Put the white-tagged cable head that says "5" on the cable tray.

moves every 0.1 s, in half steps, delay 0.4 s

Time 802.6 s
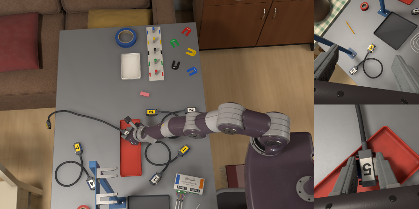C566 R454937407447579531551500586034e537841381 L512845260439573531575540553094e590747264

R558476524502508494500
R560470530502510494500
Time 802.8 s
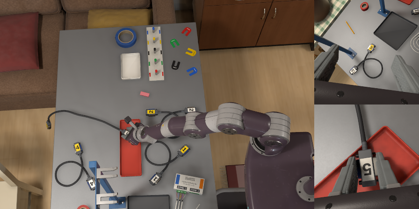C566 R453936408447579532551500586034e537840382 L512845260439573531575540553094e590747264

R551458534502510498500
R555460534502512496500
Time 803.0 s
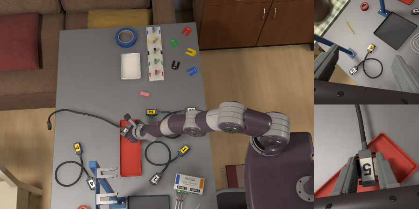C566 R453931411446578533553501585034e538836383 L512845260439573531575540553094e590747264

R543450535502512498500
R539448537504510498500
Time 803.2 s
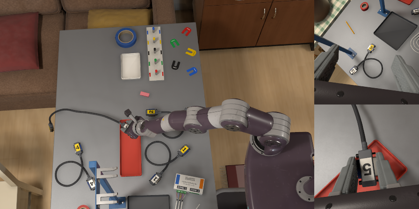C566 R453924415446576536556500583034e539830384 L513845260439573531575540553094e590747264

R545452535502510496500
R527434542504512502500
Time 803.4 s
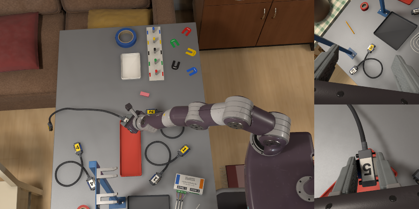C566 R455917420447576538559500581034e540824386 L512845260439573531575540553094e589747264

R525436542504512502500
R531446538502512498500
